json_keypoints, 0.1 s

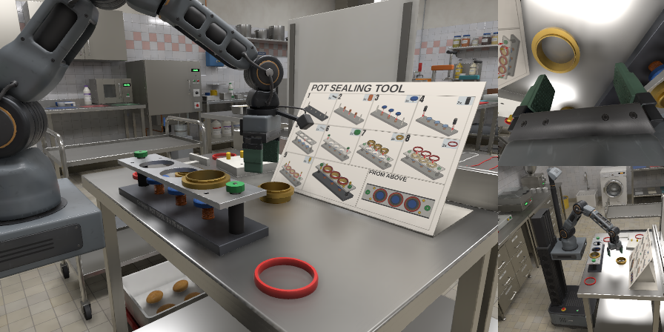R 500 -200 99, -1 0 -100, -88 -48 1, 94. Base. Camera 24 -754 273, 60 76 -24, 78 -62 -1
{"arm": {"points": [501.5, -200.4, 219.1, 550.4, -172.9, 98.6, 450.1, -227.2, 99.5]}, "base": [0.0, 0.0, 0.000]}

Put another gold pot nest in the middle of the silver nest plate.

{"arm": {"points": [533.4, -195.3, 194.5, 581.6, -166.6, 74.1, 482.9, -223.6, 75.0]}}
